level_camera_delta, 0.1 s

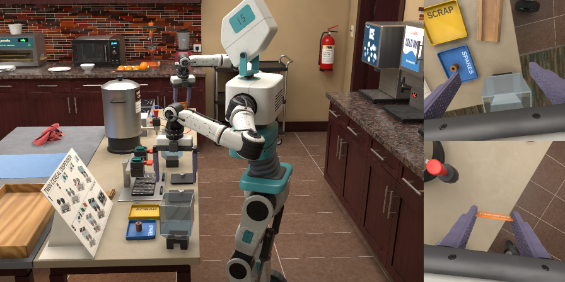R -171 648 2548, -8 98 19, 92 0 40, 63. L -136 697 1617, 0 100 2, 100 0 -5, 128. Base. Camera 1713, 0 32 95, 100 0 0

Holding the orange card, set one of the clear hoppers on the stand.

R500501500500500500494 L507497439499500500500 B500500500
